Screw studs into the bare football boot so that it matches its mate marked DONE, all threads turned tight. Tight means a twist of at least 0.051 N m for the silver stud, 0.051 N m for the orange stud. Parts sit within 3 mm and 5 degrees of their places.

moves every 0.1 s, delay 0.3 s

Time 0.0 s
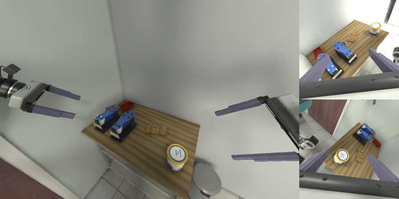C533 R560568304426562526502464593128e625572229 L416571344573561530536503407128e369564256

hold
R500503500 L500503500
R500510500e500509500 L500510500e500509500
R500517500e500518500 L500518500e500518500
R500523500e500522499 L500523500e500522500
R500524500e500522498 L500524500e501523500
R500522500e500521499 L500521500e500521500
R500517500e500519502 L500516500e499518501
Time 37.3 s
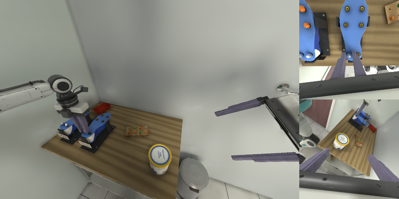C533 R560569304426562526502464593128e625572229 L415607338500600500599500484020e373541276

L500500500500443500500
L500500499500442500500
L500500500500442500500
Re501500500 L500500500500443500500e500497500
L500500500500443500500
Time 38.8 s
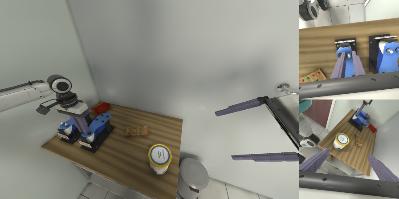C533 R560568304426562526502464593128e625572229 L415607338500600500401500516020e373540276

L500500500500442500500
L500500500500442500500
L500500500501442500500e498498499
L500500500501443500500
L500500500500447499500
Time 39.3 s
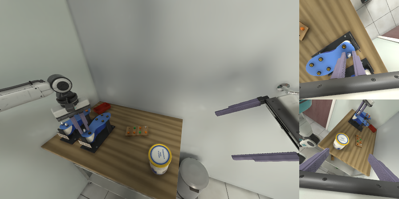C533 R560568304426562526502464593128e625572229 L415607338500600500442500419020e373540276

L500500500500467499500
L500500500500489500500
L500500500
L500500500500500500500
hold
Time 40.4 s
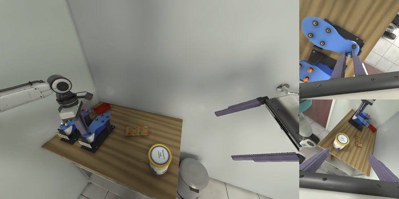C533 R560569304426562526502464593128e625572229 L415607338500600500533500406017e373541276

L500500500500537500497
L500500500500546500497
L500500500500550500497e499498501
L500500500500551500505
L501500500500551500500
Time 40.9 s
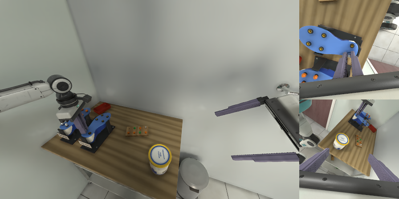C533 R560569304426562526502464593128e625572229 L415607338500600500504500400012e373541276

L500500500500551500500
L500500501500551500500
L501500501500551500500
L501500501500548500500
Re501500500 L501500501501530500500e500497500
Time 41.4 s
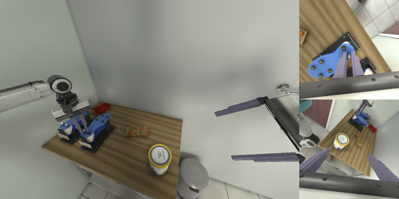C533 R560569304426562526502464593128e625572229 L415608338500600500420500439014e373541276

L502500501501511499500
hold
hold
L501500500500500500510
L501500500500500500509
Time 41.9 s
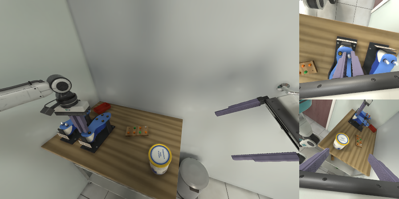C533 R560568304426562526502464593128e625571229 L414607338500600500400500500014e373540276

hold
hold
L500498500
L500488500
L504478502
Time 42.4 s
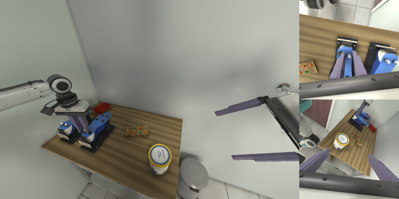C533 R560568304426562526502464593128e625571229 L415607338500600500400500500023e373540276

L522479507500502500500
L541488513500505500500
L551499517499507500500
L553507517499508500500e532499537
Re498503502 L554511517500509500500e534499534
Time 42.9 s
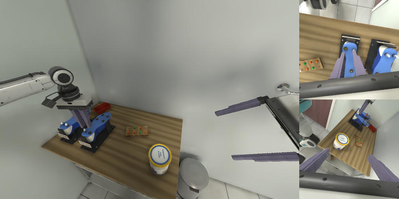C533 R560568304426562526502464593128e626571229 L422599340500600501400500503023e375539279

L554511518501510500500e537500532
L553512518501511500500
L553512517501511500500
L554512517501511499500
L554512517500511499500
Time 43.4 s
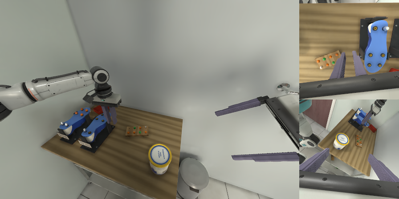C533 R560568304426562526502464593128e625572229 L451603350500600500402500520023e393538299

L552514517500510500500
L550517517501508500500e551504513
L541522514501506499500
L530525511501505499500
L517524506
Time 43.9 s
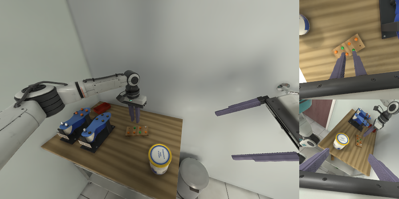C533 R560568304426562526502464593128e625572229 L481611360499600499408500539023e420542312

L507518503501501500500
L502509502
hold
L499500500
hold
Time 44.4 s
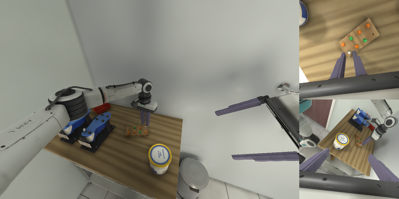C533 R560568304426562526502464593128e625572229 L493622364500600499411500545023e437547314

L500501500
L500505500500499500500
L500511500
L500514500500499500500
L500514500
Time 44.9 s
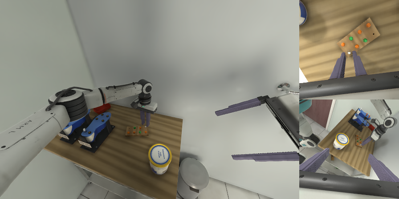C533 R560568304426562526502464593128e625572229 L493623364500600500411500545023e437547314

L499511500
L499507500
L500504500
hold
L500500500
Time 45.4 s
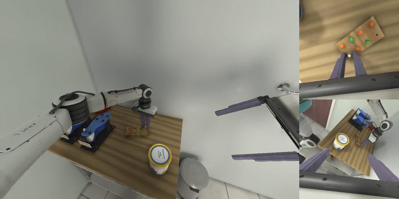C533 R560568304426562526502464593128e625572229 L493629364500600500410500544023e438551314

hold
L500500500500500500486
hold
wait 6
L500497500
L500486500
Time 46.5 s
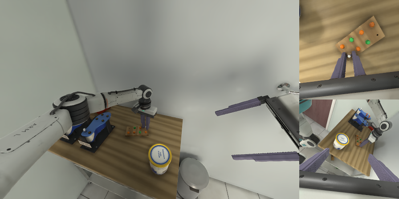C533 R560568304426562526502464593128e625572229 L493630364500600500410500544013e438551314

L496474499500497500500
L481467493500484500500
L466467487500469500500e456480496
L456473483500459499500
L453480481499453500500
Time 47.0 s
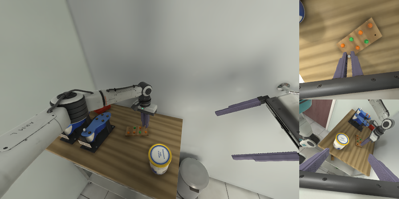C533 R560568304426562526502464593128e625572229 L492624363500600500409500542013e436549314

L455484482498451500500
L457486484499451500500
L458487484499450500500e461492481
L459487484499450500500
L460487484499451500500
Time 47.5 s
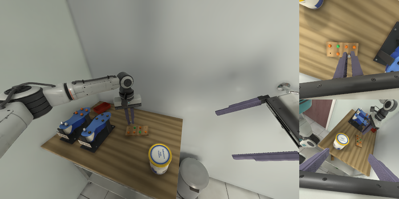C533 R560567304426562526502464593128e625572230 L470610355500600501406500467012e410541309

L459487484499451500500
L455486483499451500500
L453486482500452500500
L454488482500459501500
L459491484499469501500
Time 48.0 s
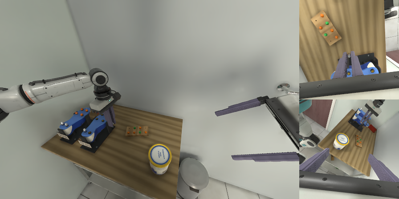C533 R560568304426562526502464593128e625572229 L447603346500600500473500404012e390539296

L470498489499482500500
L482504493499493500500
L492504497500498501500
hold
hold
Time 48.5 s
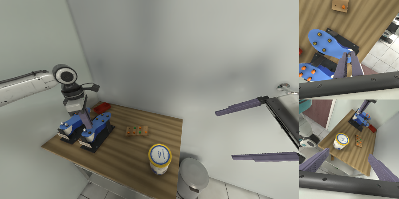C533 R560568304426562526502464593128e625572229 L424598337500600500539500408012e375539280

L500507500
L500513500
L500514500
L500512500
L500509500
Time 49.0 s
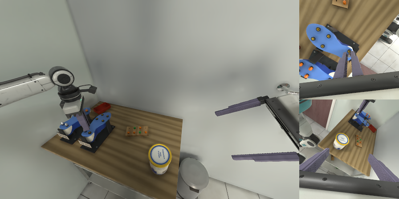C533 R560568304426562526502464593128e625572229 L422600336500600500540500409012e374539278

L500506500
L500504501e499497500
L500504501
hold
hold
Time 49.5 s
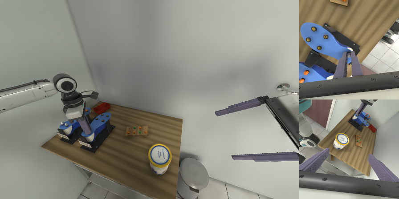C533 R560568304426562526502464593128e625572229 L422606336500600500540500408012e374541278

hold
L500501500500519500500
L500501500500539500500
L500501500500549500500
L500501500500553500500
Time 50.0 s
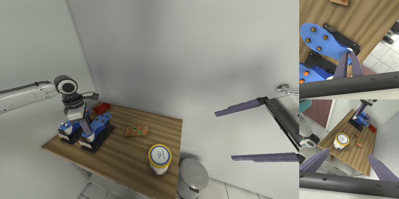C533 R560569304426562526502464593128e625572229 L422607336500600500536500407012e374541278

L500501500500555500500
L500501500500555500500
Re501500500 L500501500500555500500e500497500
L500501499500555500500
L500501499500554500500
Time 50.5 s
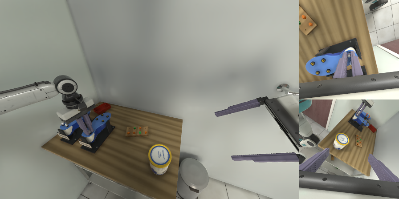C533 R560569304426562526502464593128e625572229 L422607336500600500443500418012e374541278

L500501500500554500500
L500501500500555500500
L500501500500555501500
L500501500500555501500
L500501500500555500500e500498501
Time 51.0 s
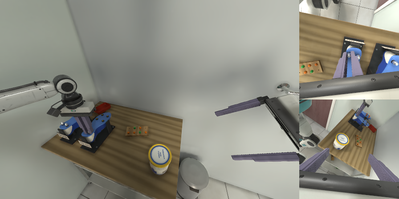C533 R560568304426562526502464593128e625572229 L422607336500600500400500508012e374540278

L500501500500555500500
L500501500500554500500
L500501500500554500500
L500501500500555500500
L500501500500555500500
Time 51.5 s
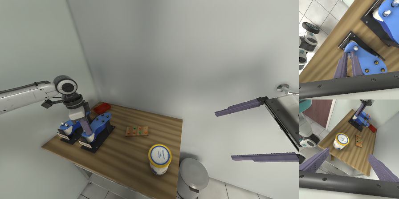C533 R560569304426562526502464593128e625572229 L422607336500600500458500591012e374541278

Re501500500 L500501500500555500500e500497500
L500501500500555500500
L500501500500555500500
L500501500500555500500
L500501500500554500500
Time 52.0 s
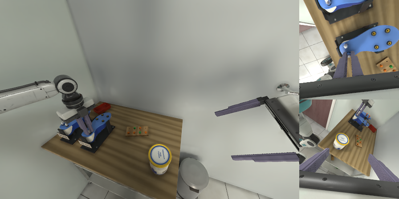C533 R560568304426562526502464593128e625571229 L422607336500600500558500581012e374540278

L500501500500554500500
L500501500500551500500
L500501500500532500500
hold
hold
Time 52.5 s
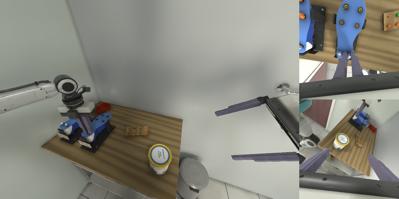C533 R560568304426562526502464593128e625571229 L422607336500600500600500491012e374541278

hold
L500501500500500500510
L500501500500500500506
hold
hold
hold
